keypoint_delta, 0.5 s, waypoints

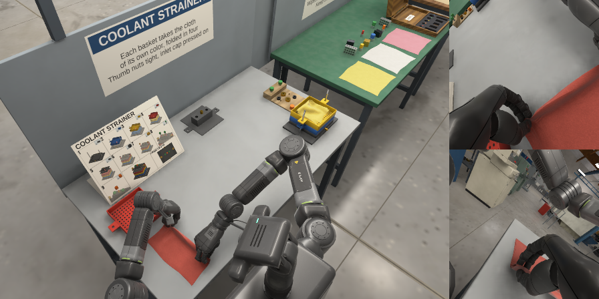R -66 1164 490, -17 97 -19, -66 -26 -71, 2, tips 17 42 122, 23 58 124, 6 58 124, -10 42 57, -22 41 52. L -217 1164 627, -17 97 -19, -66 -25 -71, 0, tips 16 -42 122, 23 -57 124, 6 -57 124, -10 -42 57, -22 -41 52. Base. Camera 1188, 0 75 66, 100 0 0

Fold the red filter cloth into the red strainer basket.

R505500505525510528473490473t498477502i500516501m500517501r500498509l501498507 L504499505474490472527511529t499524502i500483501m500483501r500501507l501502506 B500500500
